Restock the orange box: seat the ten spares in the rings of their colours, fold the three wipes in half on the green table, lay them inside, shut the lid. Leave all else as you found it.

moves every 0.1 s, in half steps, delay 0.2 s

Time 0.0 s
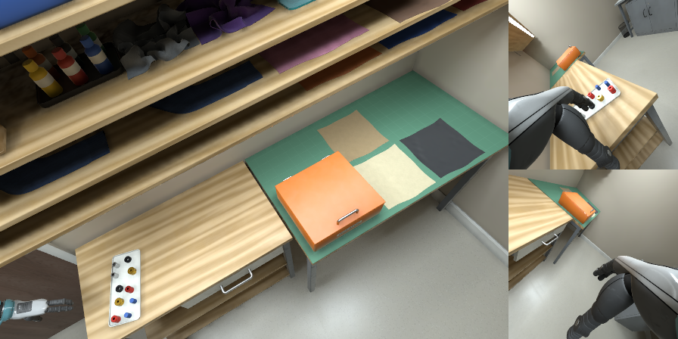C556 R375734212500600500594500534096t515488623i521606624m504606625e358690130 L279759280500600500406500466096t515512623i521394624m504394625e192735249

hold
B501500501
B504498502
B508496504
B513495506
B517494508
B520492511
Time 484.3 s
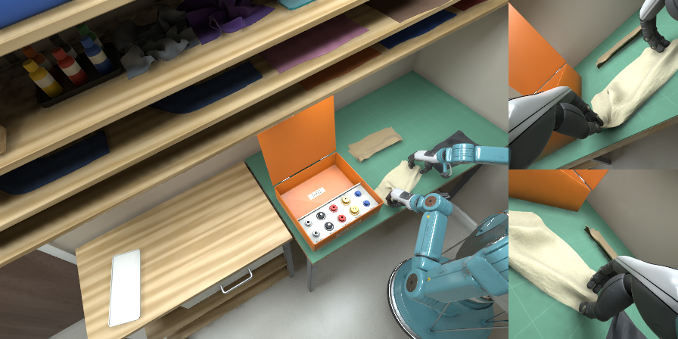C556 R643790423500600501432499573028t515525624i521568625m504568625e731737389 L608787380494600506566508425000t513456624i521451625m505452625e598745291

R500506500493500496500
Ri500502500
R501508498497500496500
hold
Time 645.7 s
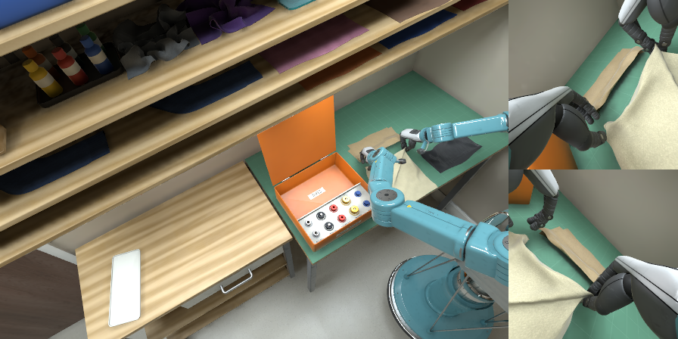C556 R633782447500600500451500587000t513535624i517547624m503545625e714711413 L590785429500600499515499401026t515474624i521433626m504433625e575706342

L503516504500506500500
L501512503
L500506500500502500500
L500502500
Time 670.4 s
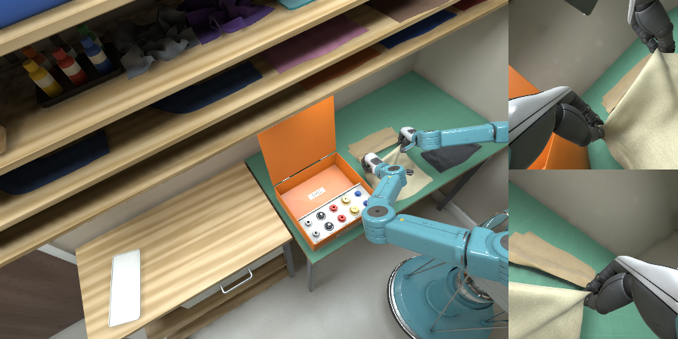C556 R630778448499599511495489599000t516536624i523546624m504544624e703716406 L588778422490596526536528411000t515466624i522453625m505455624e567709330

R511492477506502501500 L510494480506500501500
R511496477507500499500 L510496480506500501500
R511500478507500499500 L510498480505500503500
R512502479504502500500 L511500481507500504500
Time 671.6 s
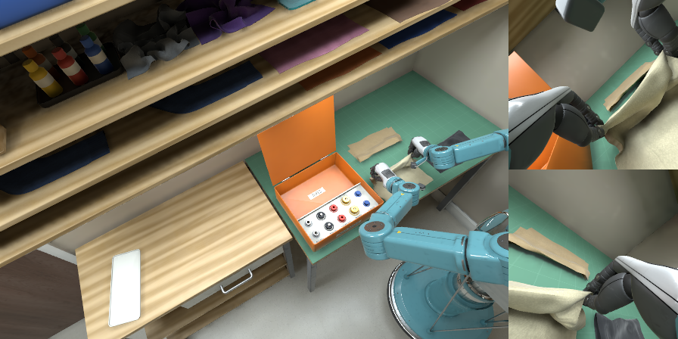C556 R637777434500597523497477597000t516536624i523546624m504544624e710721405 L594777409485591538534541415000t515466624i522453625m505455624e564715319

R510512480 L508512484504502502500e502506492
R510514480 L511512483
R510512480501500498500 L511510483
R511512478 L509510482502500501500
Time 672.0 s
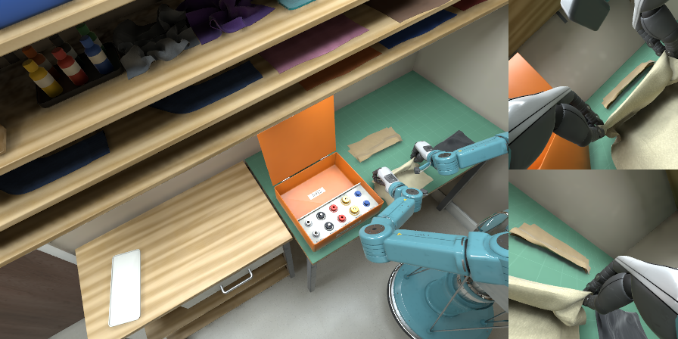C556 R640780430499597524497476597000t516536624i523546624m504544624e712722404 L596779406485590540532543416000t515466624i522453625m505455624e564716317

R511512478 L509510482
R510510480 L509508482
R511510478 L509508482
R512510479 L509508482
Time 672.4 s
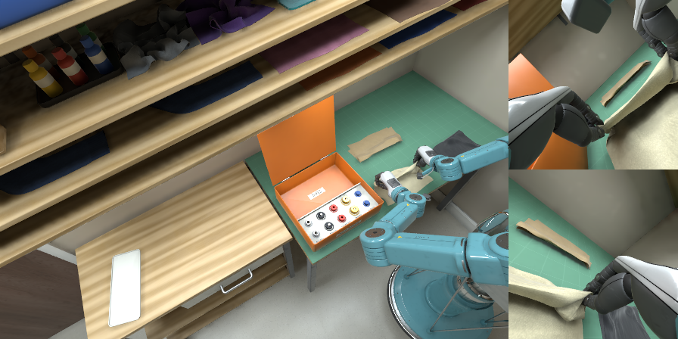C556 R642782426500597524497476597000t516536624i523546624m504544624e713724402 L598781402484590541532544416000t515466624i522453625m505455624e565718315

R511508481 L509508482
R508508484 L508508484
R507506486 L505506489
R507504490 L504504493
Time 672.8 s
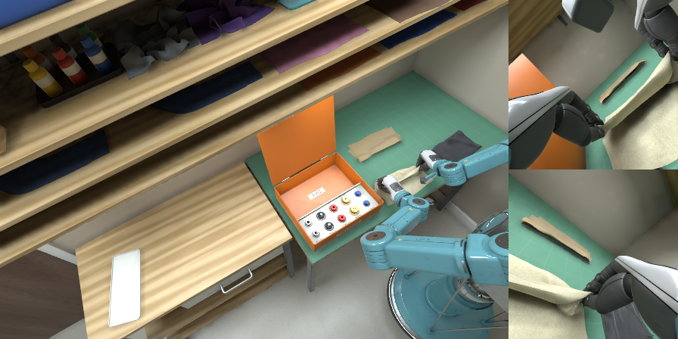C556 R644784422500597524497476597000t516536624i523546624m504544624e715726401 L600782399485590541532544416000t515466624i522453625m505455624e565719314

hold
hold
hold
hold
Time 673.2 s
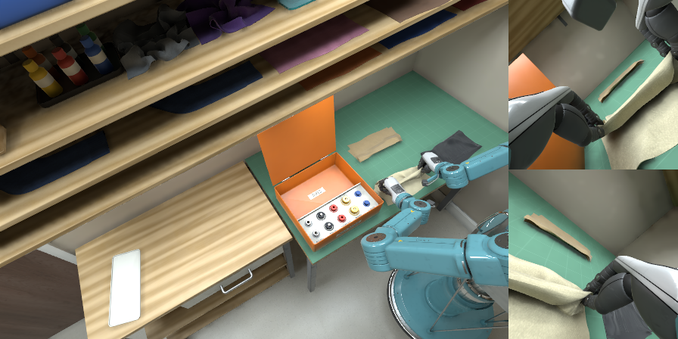C556 R645785420500597524497476597000t516536624i523546624m504544624e715727400 L600783397484590541532544416000t515466624i522453625m505455624e565720313

hold
R501502498 L502502496
R503502495 L503502495
R505504489502500501500 L504504491500502500500
R506504487 L507504490
R508506484e504502500 L509506487e500502500
R510506485 L509506487
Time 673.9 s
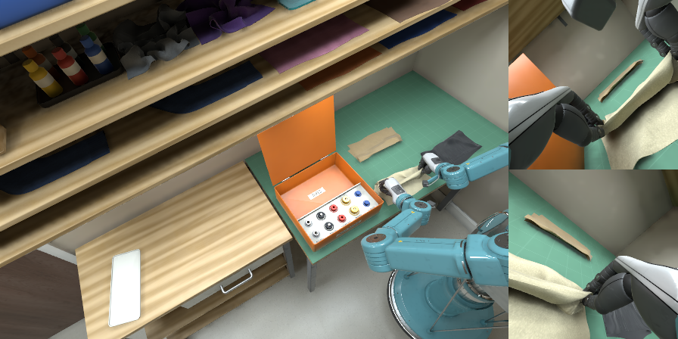C556 R646785419500597524497476597000t516536624i523546624m504544624e716727400 L601783396485590541532544416000t515466624i522453625m505455624e565720312

R510504485 L507506486
R511504483 L507506486
R509504482499500502500 L507506486
R510504485 L507506486500502500500
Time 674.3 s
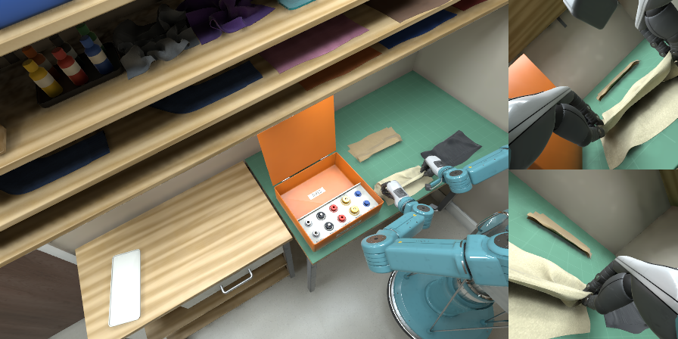C556 R648786416499597525497475597000t516536624i523546624m504544624e717728399 L603785393485590541532544416000t515466624i522453625m505455624e565721311

R510504485498500499500 L507506486
R511504483498500499500 L506504487500502500500
R508504484 L505504489
R507504486 L505502489
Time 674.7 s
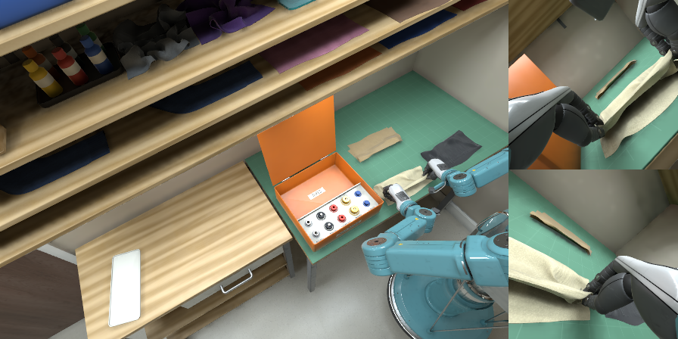C556 R650787412499597524497476597000t516536624i523546624m504544624e719730398 L604786390485590541531544415000t515466624i522453625m505455624e566722309

R505502489498500499500 L504502491
R505502494 L501502494500502500500
hold
R501500498
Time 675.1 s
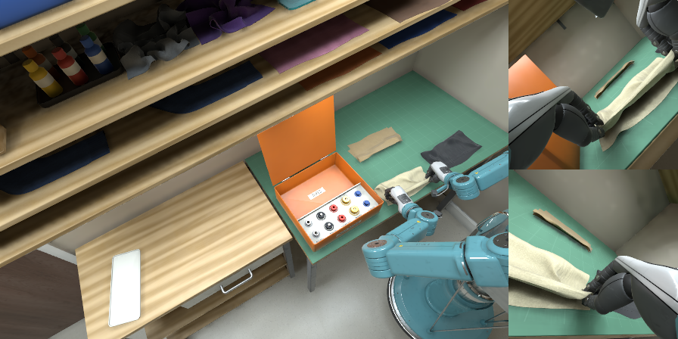C556 R651787409499597523497477597000t516536624i523546624m504544624e720730397 L605786388485590541530544415000t515466624i522453625m505455624e566722308

L500500500
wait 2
Rt501513495i497493497m501499499 Lt501488496i499507497m500500499
Rt500503498i498503500m500510501 Lt501497499i500493502m499490501
Rt500491500i499517501m500518501 Lt500507500i500483502m499481501
Rt500487501i499521501m500523502 Lt500511501i500482501m500478502
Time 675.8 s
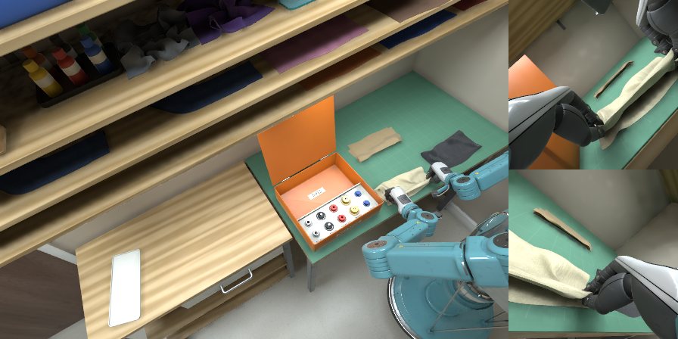C556 R651787409499597523497477597000t515536624i523546624m504545624e720730397 L605786388486590541530544415000t515466624i522453625m505455624e566722308

Rt500487501i499520500m500517500 Li499482499m500485500
Rt500493500i499510500 Lt500506500m500492500
Li500495500
Rm500501500
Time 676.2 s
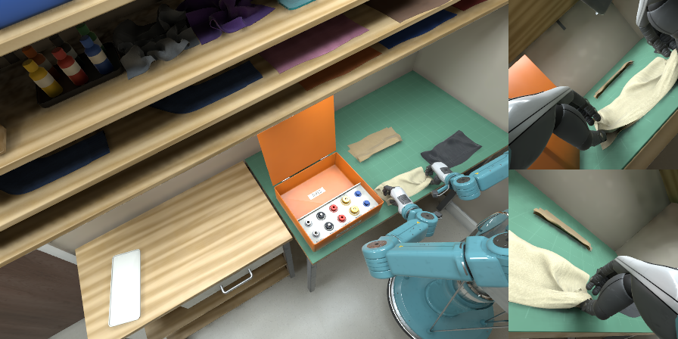C556 R651787409499597523497477597029t515525624i521568625m504568625e720730397 L605786388486590541530544415027t515475625i521433626m504432625e566722308

hold
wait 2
L500498500
hold
hold
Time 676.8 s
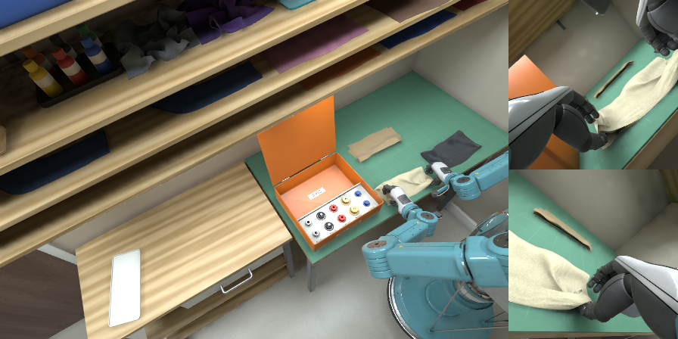C556 R651787409499597523497477597032t515523624i521570625m504570625e720730397 L605786388486590541530544415031t515476624i521430626m504430625e565722308

hold
R500498500 L500498500
hold
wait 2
R502500496 L503500495
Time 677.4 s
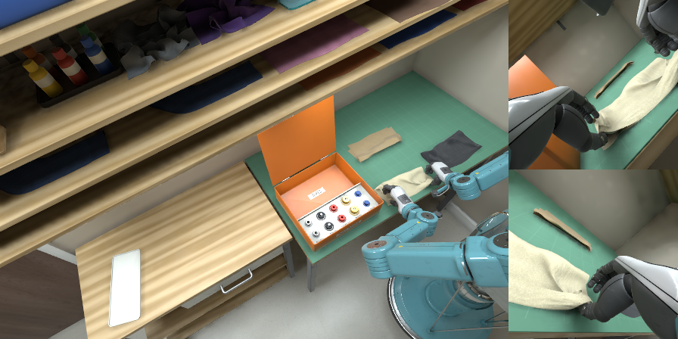C556 R651787409499597523497477597032t515523624i521570625m504570625e720730397 L605786388486590541530544415031t515476624i521430626m504430625e565722308

R505500494 L503500490
R508500488 L505500485498498499500
R510498485e506498501 L507500481e499498497
R511498481499498502500e508498502 L509498478496498500500
R514496480497496501500 L510496476496498500500
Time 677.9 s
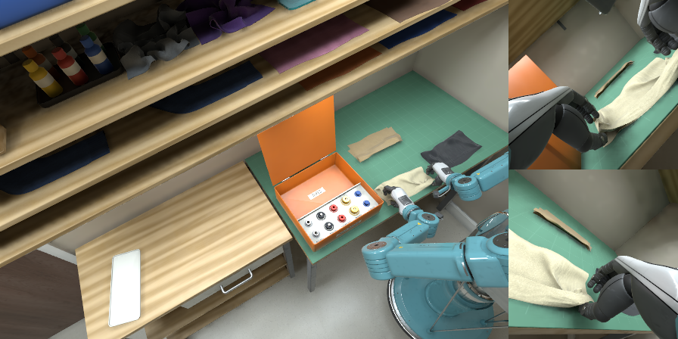C556 R652787408499597523497477597032t515523624i521570625m504570625e720731397 L606786386486590541530543415031t515476624i521430626m504430625e565722307

R516496477498492499500 L511496474495498497500
R517494479498490499500 L511496474493498496500
R512490488496488500500 L506492483490498497500
R508486497492484498500 L501488494488496497500
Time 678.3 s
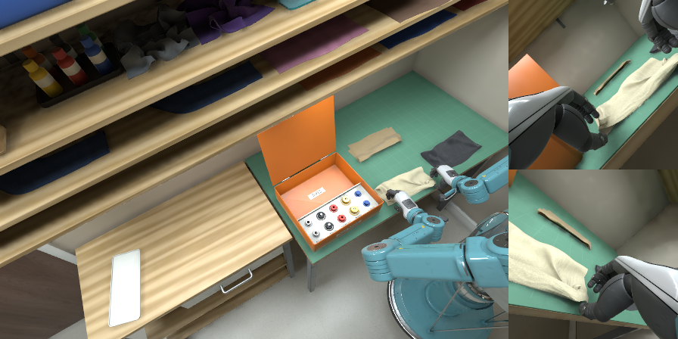C556 R655786403498598522494478597032t515523624i521570625m504570625e723730397 L608785381486591538532541414031t515476624i521430626m504430625e565722306

R506480505492482498500 L496482503487494494500
R503474508492482498500 L498476504486494493500
R502470510490482497500 L498472504483494494500
R501470512490480497500e521468530 L497472505483496494500
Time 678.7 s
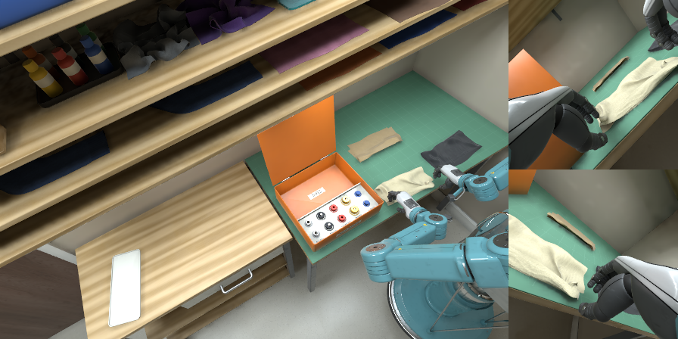C556 R657784402497598517484482597032t515523624i521570625m504570625e728728400 L608783379488595530535533412031t515476624i521430626m504430625e564721306

R501472512490482497500e520466528 L496474507486496493500
R501476512492484498500e518472522 L497478505487494494500
R499480511494488499500 L497480505491494496500
R497482512496490498500 L498482508493496496500
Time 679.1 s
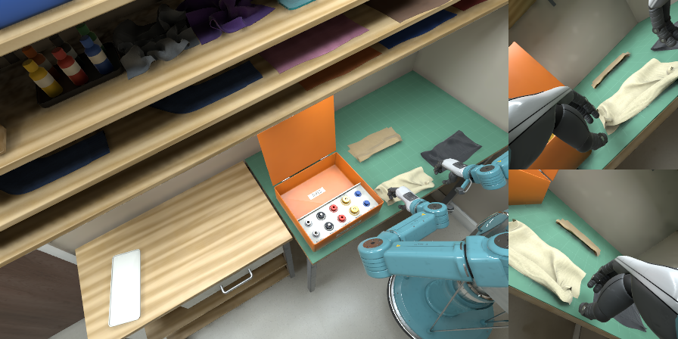C556 R657777404497600509469490595032t515523624i521570625m504570625e733720407 L608777379492598518540519411031t515476624i521430626m504430625e562717309

R495484515496492498500 L495484511493498496500
R494484517496494498500 L494486513493498496500e495484515
R493484519496494498500 L492486516495496497500e496484518
R494486522498494499500 L492486516495496497500
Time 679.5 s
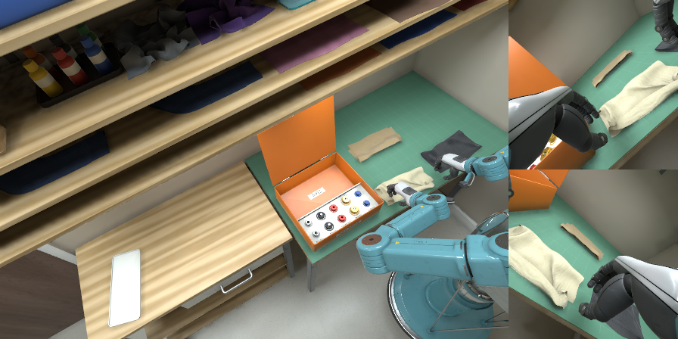C556 R657773407497600506462494592032t515523624i521570625m504570625e735717409 L607773381495599512543513411031t515476624i521430626m504430625e561715312

R493488523498494499500 L489486517494496499500
R490488524496494498500 L489488519495498497500
R488488525496494498500 L489488523495498497500
R488490525498494499500 L489490523495496497500
